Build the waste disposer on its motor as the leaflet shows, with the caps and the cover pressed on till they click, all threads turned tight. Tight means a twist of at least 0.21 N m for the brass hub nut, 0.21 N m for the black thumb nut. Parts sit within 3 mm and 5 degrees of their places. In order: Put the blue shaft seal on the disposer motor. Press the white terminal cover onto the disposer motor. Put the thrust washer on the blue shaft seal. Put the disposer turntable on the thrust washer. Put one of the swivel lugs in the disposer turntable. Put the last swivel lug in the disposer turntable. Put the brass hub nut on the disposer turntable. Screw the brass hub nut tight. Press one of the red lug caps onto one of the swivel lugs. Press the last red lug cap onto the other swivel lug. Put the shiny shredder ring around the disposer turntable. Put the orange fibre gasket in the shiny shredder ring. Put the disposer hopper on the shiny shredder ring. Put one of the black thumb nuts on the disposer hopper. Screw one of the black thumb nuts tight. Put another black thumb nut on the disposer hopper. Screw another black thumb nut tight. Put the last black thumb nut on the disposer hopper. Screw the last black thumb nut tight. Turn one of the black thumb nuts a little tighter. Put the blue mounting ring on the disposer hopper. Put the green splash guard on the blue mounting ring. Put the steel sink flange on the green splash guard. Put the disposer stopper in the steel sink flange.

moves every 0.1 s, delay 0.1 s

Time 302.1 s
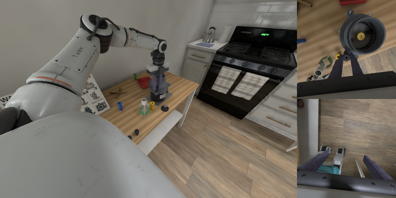C542 R582552237500600500571500429128e609497167 L518598390500600500592500539025e463512343 E545542

L501499500500551499500
L501499500500532499500
hold
hold
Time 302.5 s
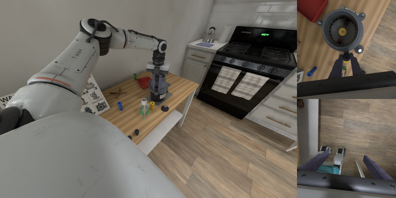C542 R582552237500600500571500429128e609497167 L518598390500600499596500472025e462514343 E545542

hold
L501499500500500499510
hold
hold
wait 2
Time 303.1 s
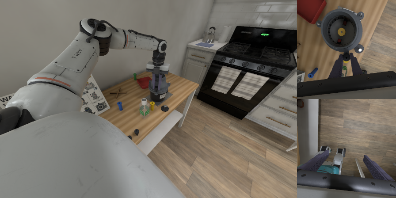C542 R582552237500600500571500429128e609496167 L518598390500600500595500470028e462514343 E545542

L500500500500500500500
L499498500
L499494500
L499485499
